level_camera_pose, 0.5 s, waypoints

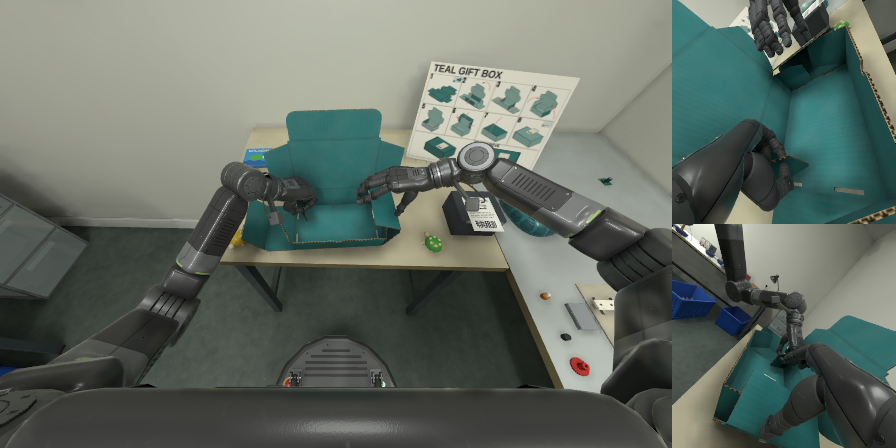R 113 445 368, -44 90 2, -90 -45 2, 96, tips 15 -11 124, 21 104 125, 4 106 125, -13 107 121, -28 104 102. L -93 517 414, 2 99 15, -84 10 -53, 0, tips 17 -36 106, 20 -49 108, 6 -46 60, -10 -43 56, -22 -42 51. Base. Head 0 52. Camera 556, 0 82 57, 100 0 0
R528611342456590502410455502096t500500500i500500500m500500500r500500500l500500500 L477629354502599515416510447000t500500500i500500500m500500500r500500500l500500500 B500500500 E500500

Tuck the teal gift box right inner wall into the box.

R526607341429570496430428496092t499508503i500502500r500499500l500500501 L477632353503599512416509447000t504483491i504516485m500501503r500501501
